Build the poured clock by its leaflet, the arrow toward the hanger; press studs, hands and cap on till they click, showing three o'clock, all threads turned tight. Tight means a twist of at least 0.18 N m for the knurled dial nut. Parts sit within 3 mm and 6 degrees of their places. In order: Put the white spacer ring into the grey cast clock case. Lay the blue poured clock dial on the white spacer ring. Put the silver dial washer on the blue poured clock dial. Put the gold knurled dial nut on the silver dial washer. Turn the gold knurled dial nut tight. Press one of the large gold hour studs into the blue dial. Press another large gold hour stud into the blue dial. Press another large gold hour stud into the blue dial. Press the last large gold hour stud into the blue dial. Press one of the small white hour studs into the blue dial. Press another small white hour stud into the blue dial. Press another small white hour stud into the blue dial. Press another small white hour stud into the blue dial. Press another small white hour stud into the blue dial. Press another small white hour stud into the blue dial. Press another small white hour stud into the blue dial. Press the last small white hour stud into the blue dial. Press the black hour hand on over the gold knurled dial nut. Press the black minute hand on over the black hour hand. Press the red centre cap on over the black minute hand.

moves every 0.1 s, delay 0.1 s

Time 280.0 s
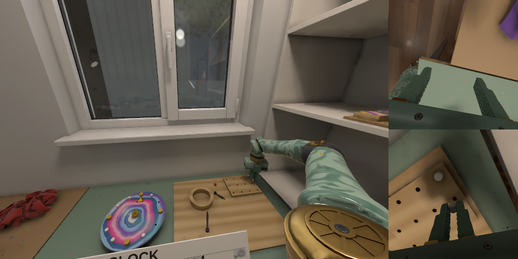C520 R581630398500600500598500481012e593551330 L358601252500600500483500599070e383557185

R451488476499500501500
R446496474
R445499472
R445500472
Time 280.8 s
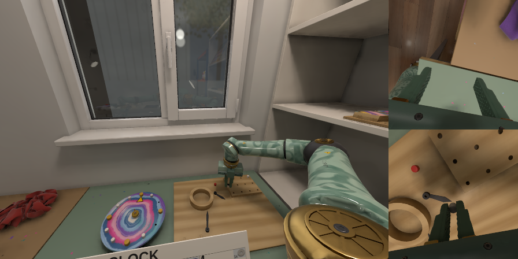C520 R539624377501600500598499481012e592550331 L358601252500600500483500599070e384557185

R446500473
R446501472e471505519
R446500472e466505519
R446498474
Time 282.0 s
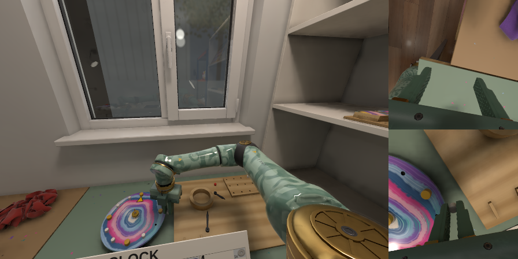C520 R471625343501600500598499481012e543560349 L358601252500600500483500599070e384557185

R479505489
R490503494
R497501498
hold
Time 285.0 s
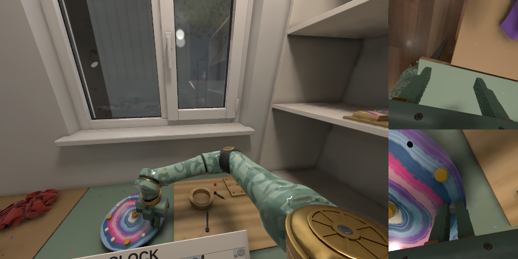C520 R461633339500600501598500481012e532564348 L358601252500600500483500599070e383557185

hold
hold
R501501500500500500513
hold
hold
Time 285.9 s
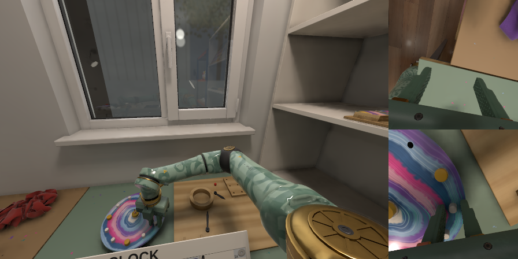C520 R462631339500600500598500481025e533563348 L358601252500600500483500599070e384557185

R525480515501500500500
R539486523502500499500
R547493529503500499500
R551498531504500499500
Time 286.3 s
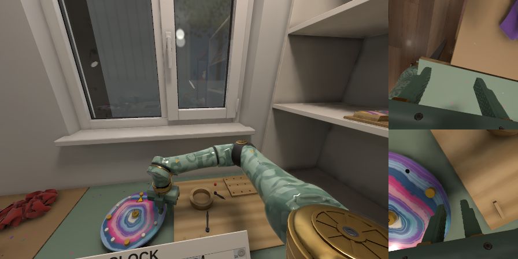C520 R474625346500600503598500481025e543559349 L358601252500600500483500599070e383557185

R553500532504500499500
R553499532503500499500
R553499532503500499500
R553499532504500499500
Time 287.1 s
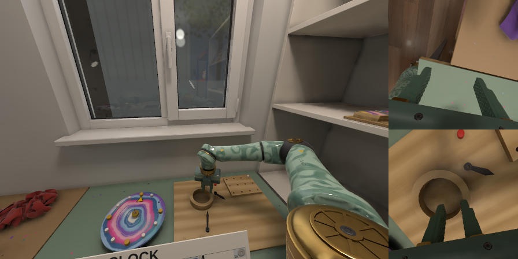C520 R518624373503599513598500481025e580553339 L358601252500600500483500599070e384557185

R553498531504501499500
R553498532504500499500
R553499532504500499500
R553499532504500499500
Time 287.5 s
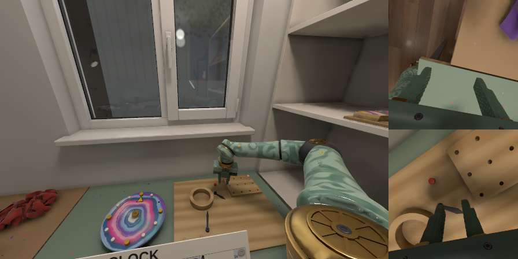C520 R543624389504598518598500481028e592550331 L358601252500600500483500599070e383557185

R552498532504500499500
R552499531504500499500
R552500531504500499500
R550505530503500499500
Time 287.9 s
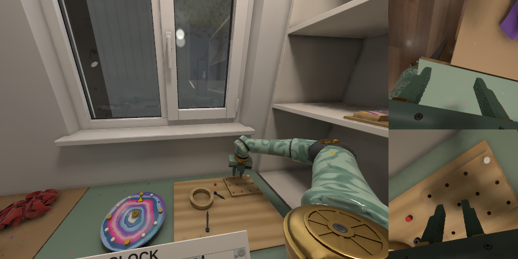C520 R563624401504597522598500481028e595549328 L358601252500600500483500599070e383557185

R545512527503500499500
R535516521
R523514514
R513509508
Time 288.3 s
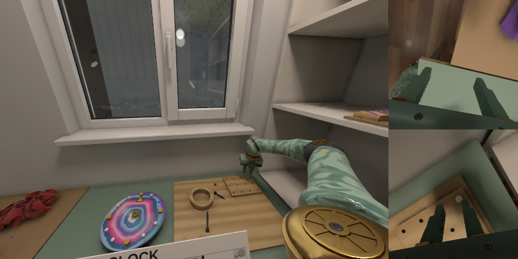C520 R580629411505597525598500481028e593550330 L358601252500600500483500599070e383557185

R505505503
R501501500
hold
hold
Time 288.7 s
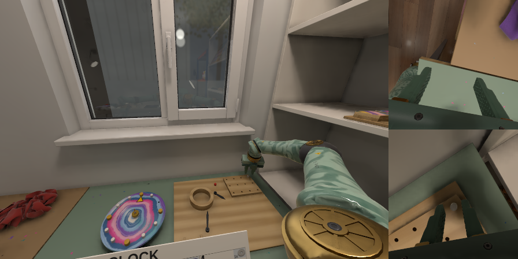C520 R582631412505597525598500481028e591551332 L358601252500600500483500599070e383557185

hold
hold
R499500500
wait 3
R500506499
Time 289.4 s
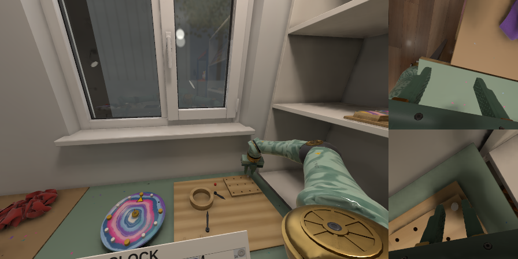C520 R582631412505597525598500481028e591552332 L358601252500600500483500599070e383557185

R500512499
R500514500
R500512500
hold
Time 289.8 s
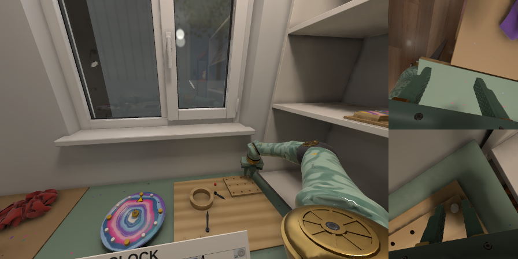C520 R582636412505597525598500481028e589553333 L358601252500600500483500599070e383557185

R500502499
hold
R500500500500500500479
R500499500
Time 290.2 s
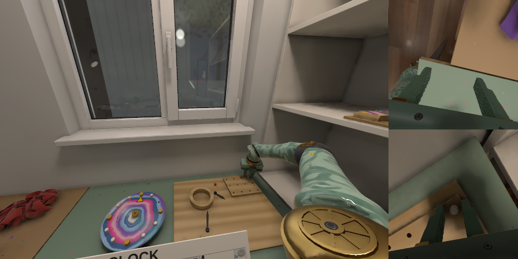C520 R582638412505597525598500481026e589553334 L358601252500600500483500599070e383557185

hold
hold
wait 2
R500488500
R497476499
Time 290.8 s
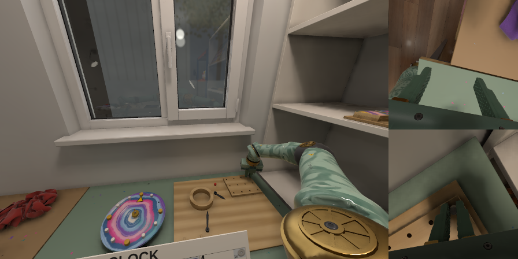C520 R582637412505597525598500481012e589553333 L358601252500600500483500599070e383557185

R485470493
R470472487
R456480482
R446490479
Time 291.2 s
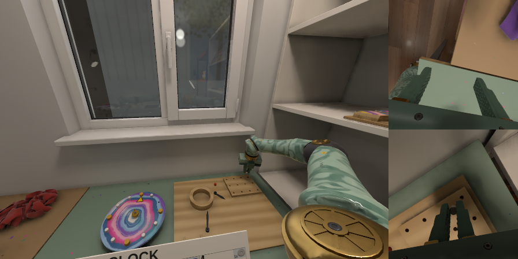C520 R573625409505596526598500481012e594549330 L358601252500600500483500599070e383557185

R440497477
R439500476499500501500
R440501476
R441501476
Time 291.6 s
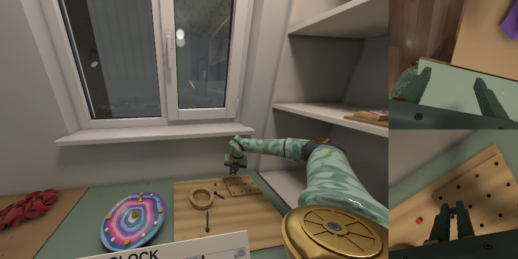C520 R551623401505596526598500481012e592550331 L358601252500600500483500599070e384557185

R441500476499500500500
R440500476
R440500476e469508518
R441500476
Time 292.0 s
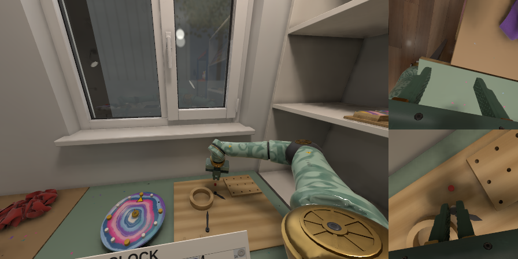C520 R523624389505597525598500481012e579555340 L358601252500600500483500599070e383557185

R441499477
R441501476
R441500476
R441500476
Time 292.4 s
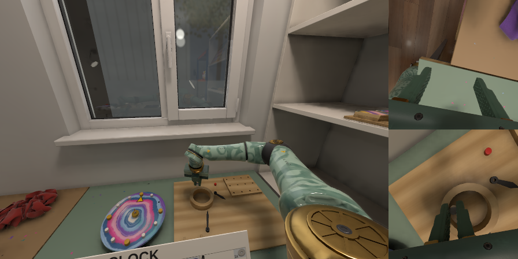C520 R501623380506597525598499481012e566557345 L358601252500600500483500599070e383557185

R441500476
R442501476
R445503478
R450505480
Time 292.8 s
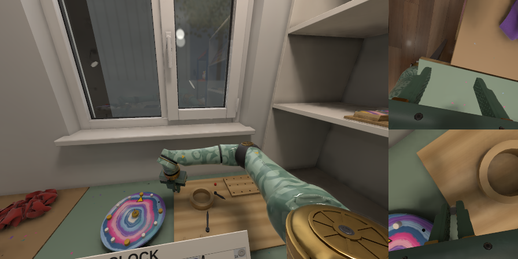C520 R476624370506597525598499480012e544561348 L358601252500600500483500599070e384557185

R462506484
R476505490
R489503495
R497500498
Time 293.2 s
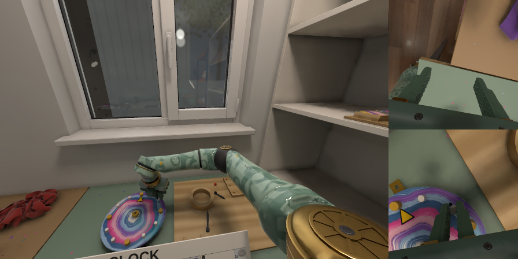C520 R458626364506597525598499481012e527564347 L358601252500600500483500599070e384557185

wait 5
R501499500
hold
hold
hold
R501503503
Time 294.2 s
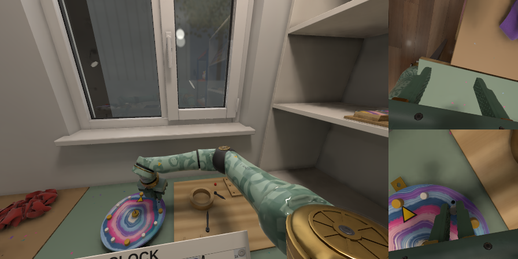C520 R458626363505597525598500481012e527564347 L358601252500600500483500599070e384557185

R501506506500500501500
R501508505
R501507501
R500505499
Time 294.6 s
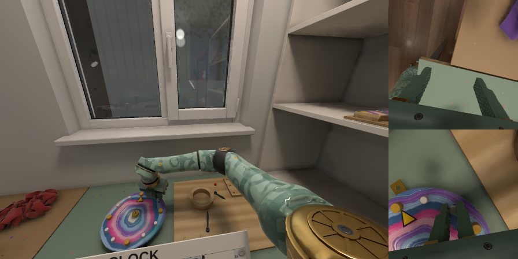C520 R458628365505597525598500481012e528565346 L358601252500600500483500599070e384557185

R500504499
R501505500
R501504500
R500502500
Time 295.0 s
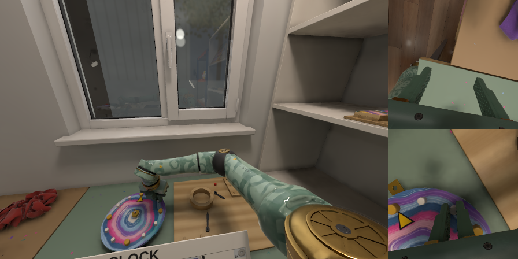C520 R458631365505597525598500481012e528566346 L358601252500600500483500599070e384557185

hold
hold
hold
R501503499
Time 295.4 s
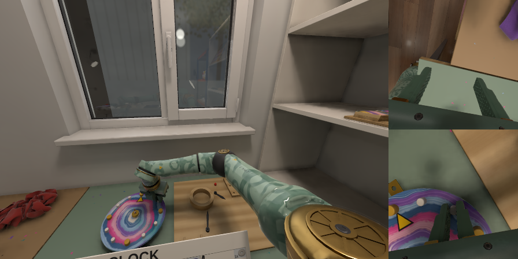C520 R458632365505597525598500481012e527567346 L358601252500600500483500599070e384557185

R501506499
R501507500
R501510500
R501511500
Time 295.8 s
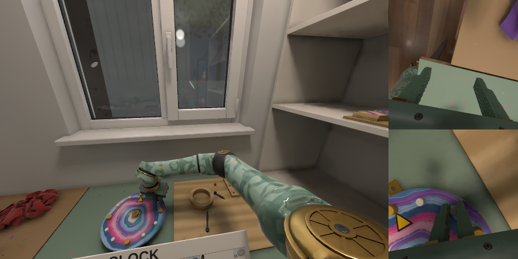C520 R458633366504596526598501481012e527568346 L358601252500600500483500599070e383557185

R501509500
R501505500
R501502500
hold
hold
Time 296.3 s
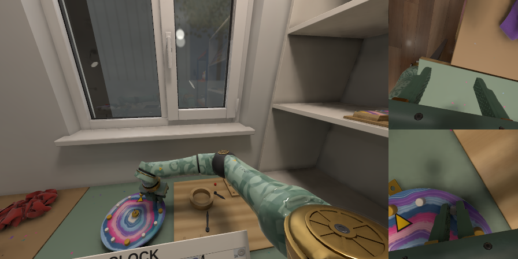C520 R458633365505597526598501481012e527567346 L358601252500600500483500599070e384557185

R500500500
hold
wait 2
R500500500500500500513
hold
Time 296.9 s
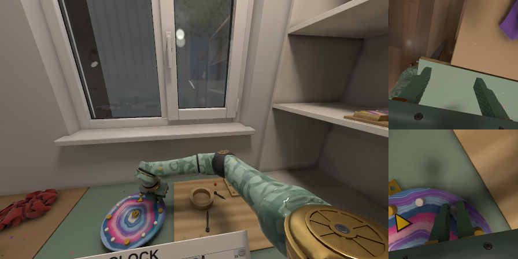C520 R458633365505597525598500481012e527567346 L358601252500600500483500599070e384557185

R501499500
R501490500
R502479500500501500500
R515473503498510501500
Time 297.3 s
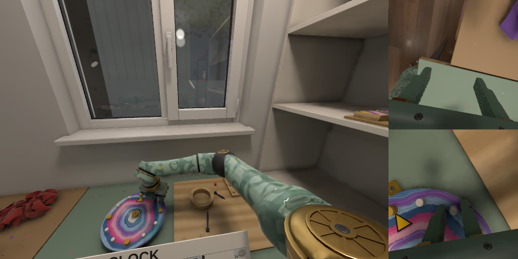C520 R458631365505597525598500481025e527566346 L358601252500600500483500599070e384557185

R532472507496522501500
R547478511494531502500
R556486514493536503500
R561495515494539504500
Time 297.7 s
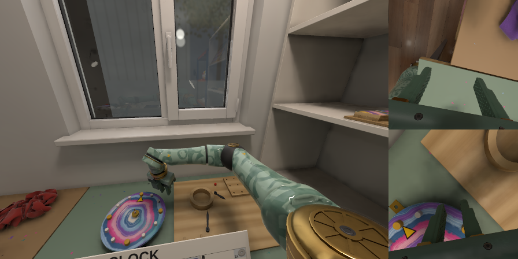C520 R473620369509598517586501449025e542561349 L358601252500600500483500599070e384557185

R562499515494540505500
R562500516495540506500
R561500516496539506500
R560504516497539506500
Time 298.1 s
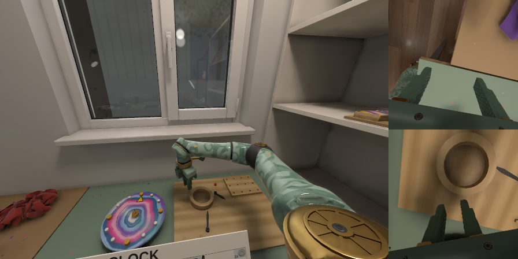C520 R499619375507600504543501410025e565560345 L358601252500600500483500599070e384557185

R557509516498537507500
R549521514499525505500
R539533511
R527533508
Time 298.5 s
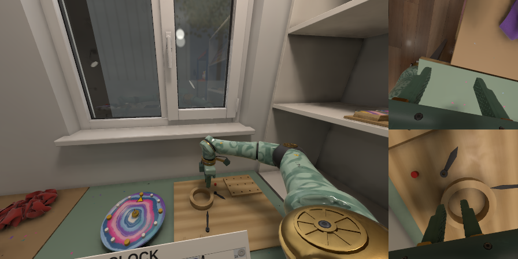C520 R519624381500600500502500400025e578558340 L358601252500600500483500599070e383557185

R518525505
R509513502
R503504500
hold
